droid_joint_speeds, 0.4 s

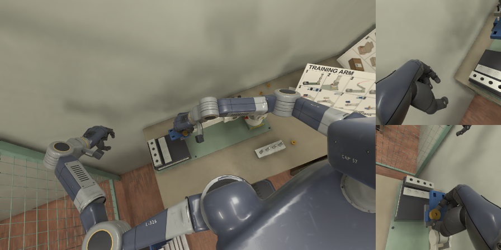R joints -18 61 -63 70 45 -66 13, 422 248 283, 0 0 -100, 43 90 0, 9, tips 14 29 124, 15 64 125, 7 44 64, -10 41 57, -22 41 52. L joints 82 91 -91 55 124 -71 -63, 472 560 363, 0 -1 -100, -87 50 0, 21, tips 15 -22 124, 15 -72 125, 6 -43 74, -10 -40 66, -22 -39 60. Torso joints 707. Base. Camera 98 245 1065, 41 -3 -91, -34 -93 -13

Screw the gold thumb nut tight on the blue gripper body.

[-0.51, 0.03, 0.05, -0.14, -1.02, -0.82, 2.01, 1.00, 0.000, 0.000, 0.000, 0.000, 0.000, 0.000, 0.000, 0.003, -0.002, -0.001, 0.003, -0.003, -0.001, 0.002, -0.003, -0.01, 0.00, 0.00, -0.01, 0.00, 0.00, -0.01, 0.78, 0.000, 0.000, 0.000, 0.000, 0.000, 0.000, 0.000, 0.000, 0.000, 0.000, 0.000, 0.000, 0.000, 0.000, 0.000, 0.001, 0.000, 0.000, 0.000]
